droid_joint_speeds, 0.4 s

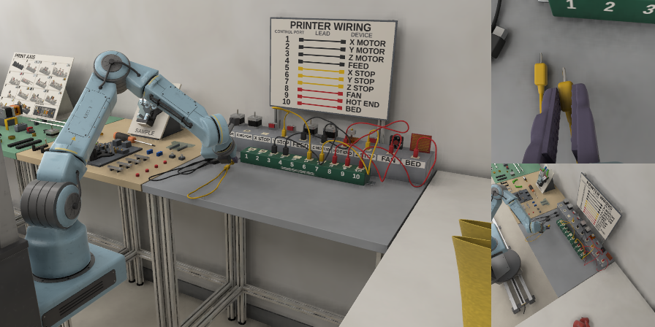R joints -17 46 -69 115 82 79 35, 584 -199 901, 72 12 -69, 26 -96 12, 11. Torso joints 400. Base. Camera -639 -989 1419, 80 49 -34, 52 -86 -1

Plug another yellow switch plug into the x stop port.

[-0.16, -0.23, -0.14, -0.12, -0.26, -0.25, -1.40, 1.00, 0.001, 0.000, 0.000, 0.000]
